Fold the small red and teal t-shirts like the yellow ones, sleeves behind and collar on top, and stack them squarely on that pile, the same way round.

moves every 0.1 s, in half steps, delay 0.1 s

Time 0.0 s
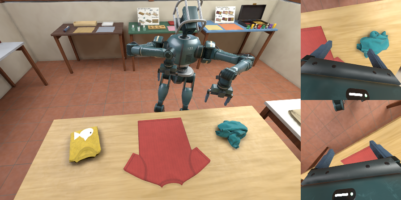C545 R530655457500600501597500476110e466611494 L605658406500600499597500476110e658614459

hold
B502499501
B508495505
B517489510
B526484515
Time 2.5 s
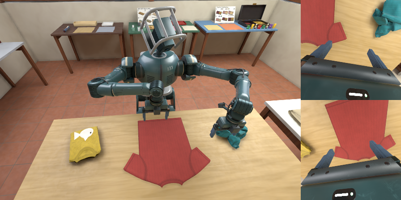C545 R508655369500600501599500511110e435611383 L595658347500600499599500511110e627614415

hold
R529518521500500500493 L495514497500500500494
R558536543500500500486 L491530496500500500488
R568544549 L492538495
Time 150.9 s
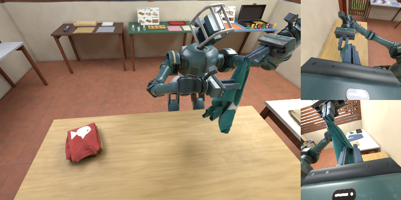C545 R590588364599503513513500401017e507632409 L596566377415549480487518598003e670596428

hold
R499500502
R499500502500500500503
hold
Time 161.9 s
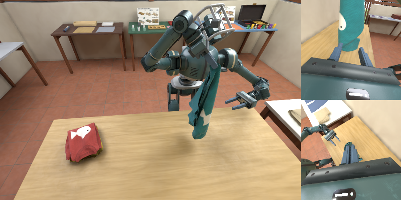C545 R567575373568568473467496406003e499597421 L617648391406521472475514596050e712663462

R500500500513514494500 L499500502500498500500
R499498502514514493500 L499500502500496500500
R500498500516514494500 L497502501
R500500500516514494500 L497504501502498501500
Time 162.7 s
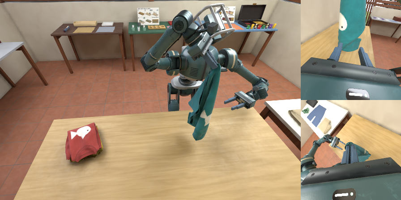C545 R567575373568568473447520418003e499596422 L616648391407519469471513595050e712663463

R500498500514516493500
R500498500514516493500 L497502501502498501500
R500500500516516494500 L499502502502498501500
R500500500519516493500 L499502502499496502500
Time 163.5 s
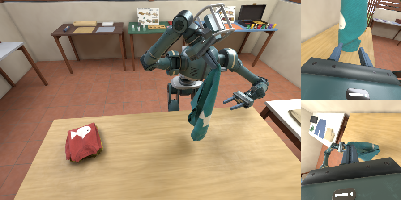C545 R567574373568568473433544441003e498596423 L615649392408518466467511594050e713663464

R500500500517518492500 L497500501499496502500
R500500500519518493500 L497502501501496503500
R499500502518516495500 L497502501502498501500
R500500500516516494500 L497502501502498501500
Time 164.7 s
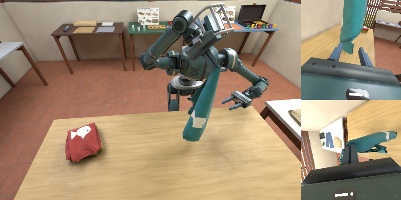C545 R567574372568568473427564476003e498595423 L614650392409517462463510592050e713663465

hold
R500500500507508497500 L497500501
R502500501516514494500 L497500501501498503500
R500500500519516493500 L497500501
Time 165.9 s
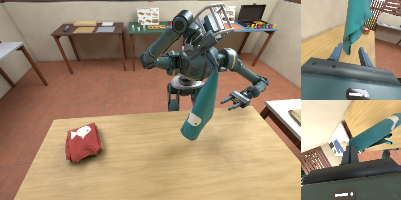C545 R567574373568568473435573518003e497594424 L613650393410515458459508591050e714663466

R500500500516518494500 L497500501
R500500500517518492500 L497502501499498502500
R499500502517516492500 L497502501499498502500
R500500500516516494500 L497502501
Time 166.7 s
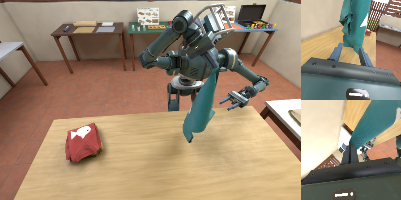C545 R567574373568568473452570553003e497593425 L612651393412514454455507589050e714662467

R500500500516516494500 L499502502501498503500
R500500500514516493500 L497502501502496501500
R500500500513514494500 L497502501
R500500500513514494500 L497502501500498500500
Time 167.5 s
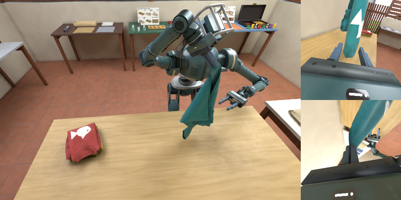C545 R567574373568568473472559576003e496592427 L611652394414512451451505587050e714663467

R500502500514514493500
R500500500518518490500 L497502501501496503500
R500500500523522491500 L496502502501496503500
R500498500523522491500 L495504504501496503500
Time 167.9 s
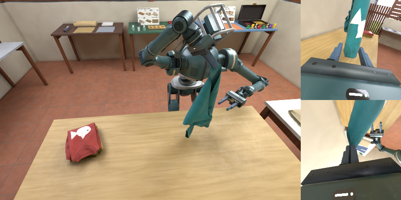C545 R567575373568568473487549586003e496591427 L610652394415511449449504586050e714663467

R500500500522520493500 L496504502501494503500
R500500500520520492500 L494502501502494501500e496508499
R500500500519518493500 L494502501502496501500
R500500500516516494500 L494502501501496503500
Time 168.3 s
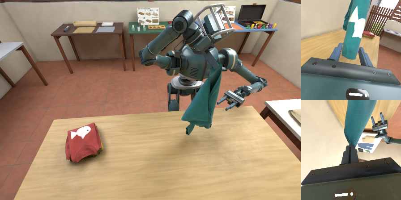C545 R567575373568568473503535594003e496591428 L609653394417510446446503584050e713666468

R500500500514514493500 L496504502502494504500
R500498500513512494500 L496504502501494503500
R497498501509510497500 L496502502501494503500
R500500500506506499500 L497502501
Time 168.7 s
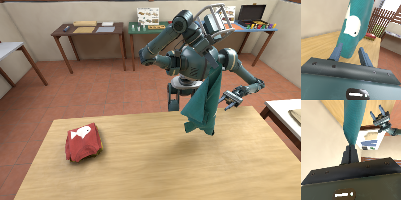C545 R567574373568568473513526596003e495590428 L608653395419509442442501581050e711671469

hold
hold
hold
hold
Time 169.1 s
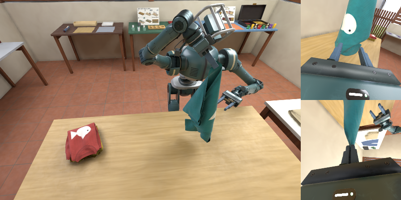C545 R567574373568568473514525596003e496590428 L608653395419509442442500581050e710671469

hold
hold
hold
hold
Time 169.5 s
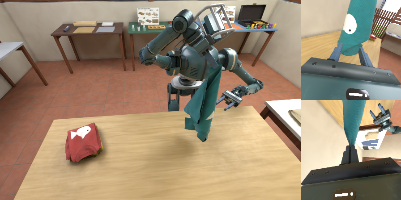C545 R567574373568568473514525596003e496590428 L608653395419509442442500581050e710671469

hold
hold
hold
hold
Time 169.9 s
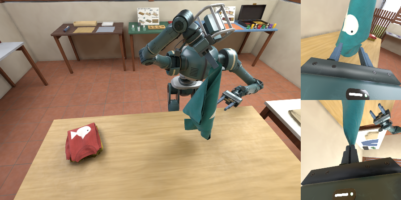C545 R567574373568568473514525596003e496590428 L608653395419509442442500581050e710671469

hold
hold
hold
hold
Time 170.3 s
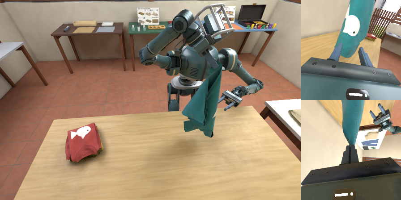C545 R567574373568568473514525596003e496590428 L608653395419509442442500581050e710671469

hold
hold
hold
hold
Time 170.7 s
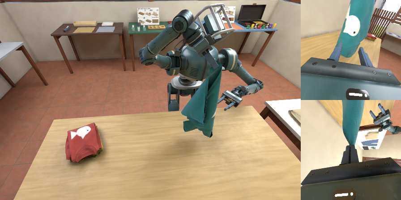C545 R567574373568568473514525596003e496590428 L608653395419509442442500581050e710671469

hold
hold
hold
hold
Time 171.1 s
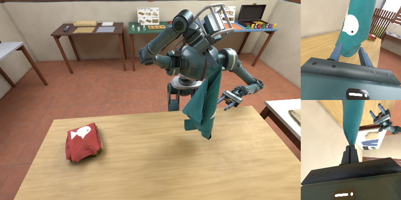C545 R567574373568568473514525596003e496590428 L608653395419509442442500581050e710671469

hold
hold
hold
hold
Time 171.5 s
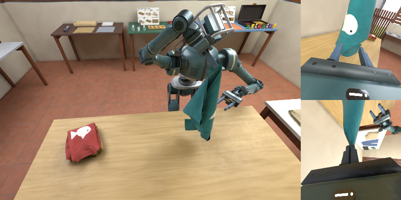C545 R567574373568568473514525596003e496590428 L608653395419509442442500581050e710671469

hold
hold
hold
hold
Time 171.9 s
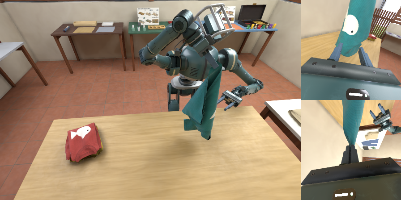C545 R567574373568568473514525596003e496590428 L608653395419509442442500581050e710671469

hold
hold
hold
hold
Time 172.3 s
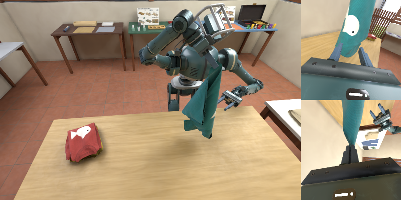C545 R567574373568568473514525596003e496590428 L608653395419509442442500581050e710671469

hold
hold
R500500500496496499500 L502498489500506500500
R500500500492492502500 L506498480499510502500
R498500499487488506500 L508498474499512502500
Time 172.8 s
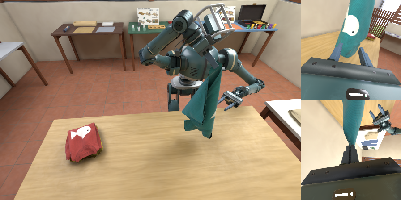C545 R567574373569567473511527596003e495590428 L608653393417508444444500583050e711669468

R500500500484484506500 L509498475499512502500
R500500500481482507500 L510496473499510502500
R500500500480480508500 L508498474499512504500
R500498500477478509500 L506498476499512504500
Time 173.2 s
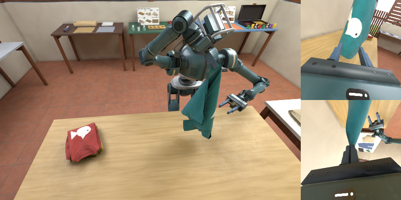C545 R567575373568568473496541591003e496591428 L610653386412506452452500588050e712664463

R500500500476476511500 L506496476499512502500
R500500500475474510500 L506496476499512502500
R500500500475474510500 L506496476498512503500
R500500500475476510500 L506496476498512503500
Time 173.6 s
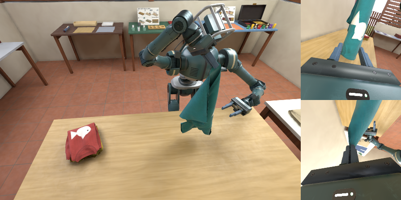C545 R567575373569568473478555581003e496592427 L612652382409505460459500591050e708668461

R502498501475476510500 L506498476498512503500
R500498500477478509500 L508498474499510502500
R500500500479478510500 L508498474501510503500
R500502500480480508500 L508496474501512503500
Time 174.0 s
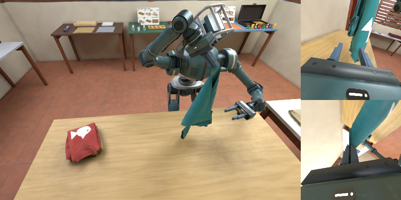C545 R567574373568568473461566564003e496592426 L613651376405502468468500595050e703672456

R500500500482484505500 L506496476499512502500
R500500500485488505500 L506496476499510502500
R500500500489490505500 L508498477499510502500
L504498486
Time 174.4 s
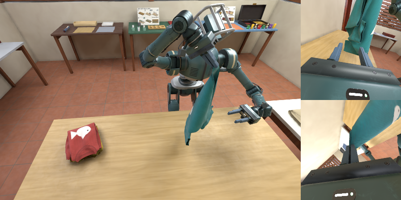C545 R567575373568568472451571551003e496593426 L615651370403501476476500597050e698672450

R500498500497498501500
L500500500500500500500
hold
R500500500
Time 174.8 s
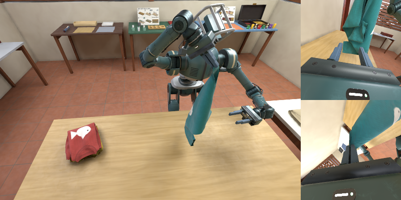C545 R567574373568568472449571548003e496593426 L615651369402500478478500598050e696672448

hold
hold
hold
hold
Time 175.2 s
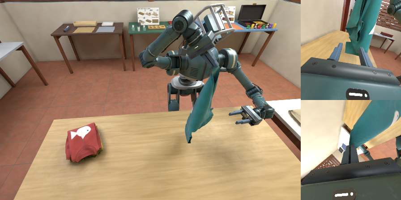C545 R567574373568568472449571549003e496593426 L615651369402500478478500598050e696672448

hold
hold
hold
hold
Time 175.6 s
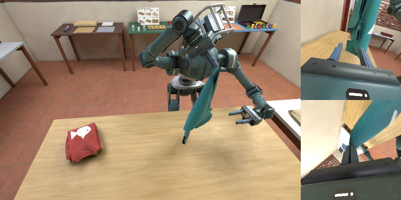C545 R567574373568568472449571549003e496593426 L615651369402500478478500598050e696672448

hold
hold
hold
hold
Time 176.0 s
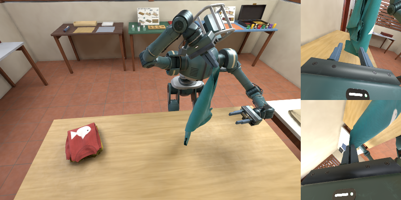C545 R567574373568568472449571549003e496593426 L615651369402500478478500598050e696672448

hold
hold
hold
hold
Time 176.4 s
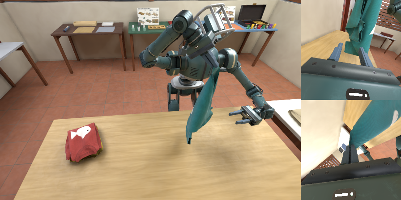C545 R567574373568568472449571549003e496593426 L615651369402500478478500598050e696672448

hold
hold
hold
hold
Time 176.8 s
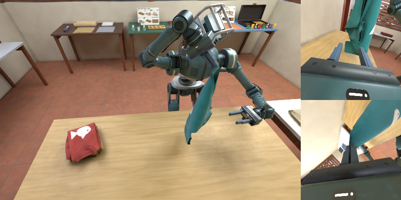C545 R567574373568568472449571549003e496593426 L615651369402500478478500598050e696672448

hold
hold
hold
hold
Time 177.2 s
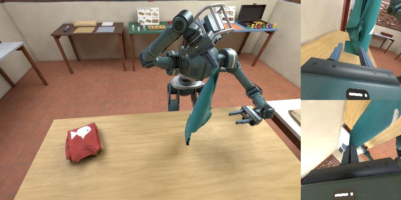C545 R567574373568568472449571549003e496593426 L615651369402500478478500598050e696672448

hold
hold
hold
hold
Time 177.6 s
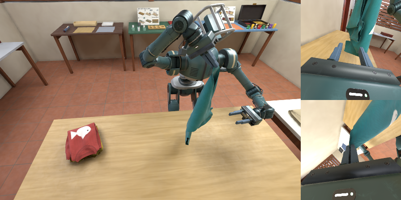C545 R567574373568568472449571549003e496593426 L615651369402500478478500598050e696672448

hold
hold
hold
hold
hold
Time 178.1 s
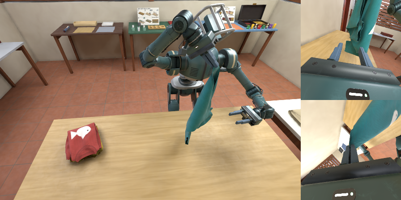C545 R567574373568568472449571549003e496593426 L615651369402500478478500598050e696672448

hold
hold
hold
hold
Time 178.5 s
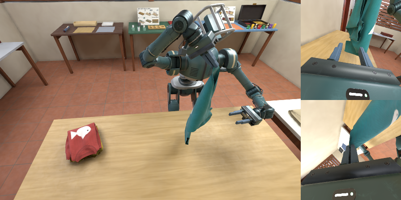C545 R567574373568568472449571549003e496593426 L615651369402500478478500598050e696672448

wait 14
L487494501500492500497
L474486502500486500500
L469482504500482500497
L472482503500482500494
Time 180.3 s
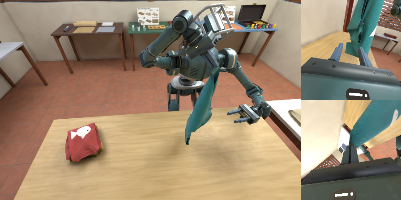C545 R567574373568568472449571549003e496593426 L611648370405500469469500595045e697671449

L472482503500482500500
L472482503500482500500
L471484505500482500500
L472484503500482500495
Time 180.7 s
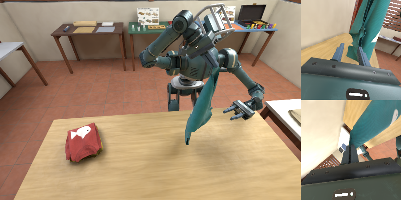C545 R567574373568568472449571549003e496593426 L605645370409500458458500591041e699669449

L474484502500484500500e523440484
L477486502501484498500e521438483
L478486505501486498497e504468486
L476486508500490500500e485510490
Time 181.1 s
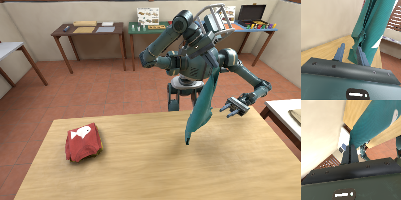C545 R567574373568568472449571549003e496593426 L599641371415501447447500585033e703657446

L475486505500488500497e467546492
L476486501500484500500e451566491
L476484501500482500500
L484488499500488500500
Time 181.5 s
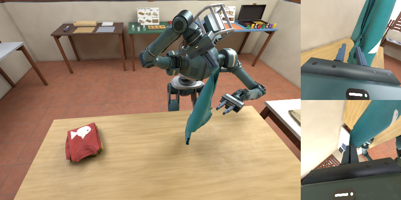C545 R567575372568568472449571549003e496593426 L593638372421500438438500579030e694668444

L496494499500494500500
hold
L500500500
hold
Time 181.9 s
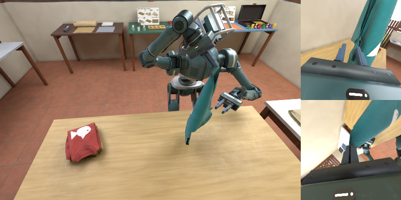C545 R567574373568568472449571549003e496593426 L592637372423500436436500577030e692670443

hold
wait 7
L496500492
L492500483
L489500481
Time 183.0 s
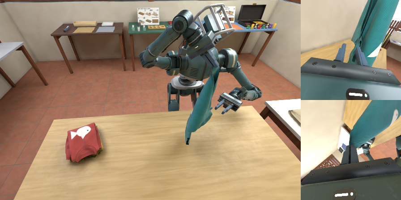C545 R567574373568568472449571549003e496593426 L592637370423500436436500577030e691670442

L488498482
L485498486
L485500486
L483500486
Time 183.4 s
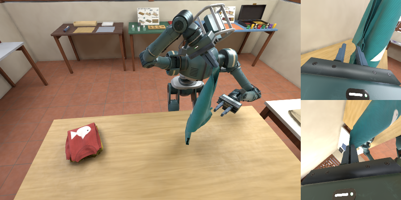C545 R567574373568568472449571549003e496593426 L589637367423500436436500577030e687669439

L484498487
L485498490
L487500494
L488500497
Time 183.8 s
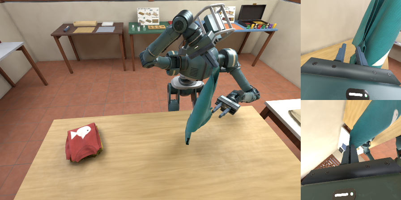C545 R567574373568568472449571549003e496593426 L585637365423500436436500577030e685669437

L491500499
L492500502
L491500506
L491500511
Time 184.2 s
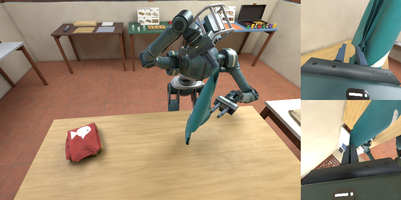C545 R567574373568568472449571549003e496593426 L583637365423500436436500577030e682670437

L493500510
L497500508
hold
L500500500
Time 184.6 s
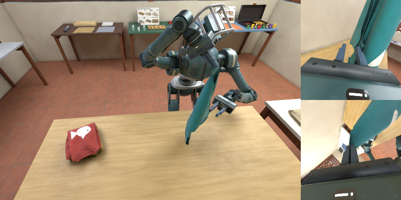C545 R567574373568568472449571549003e496593426 L582636367423500436436500577030e681672437

hold
hold
hold
hold
hold
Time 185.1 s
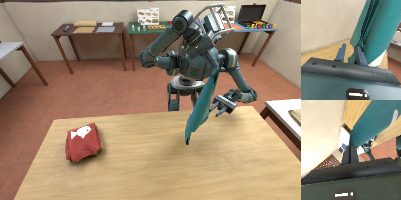C545 R567574373568568472449571549003e496593426 L582636367423500436436500577030e681671437

hold
L497500505
L492500509
L489500510
L488500504
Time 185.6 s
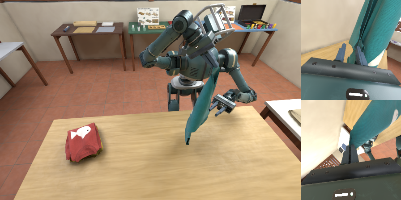C545 R567574373568568472449571549003e496593426 L581637368423500436436500577030e680673437

L483500496
L481500490
L479500484
L477500480
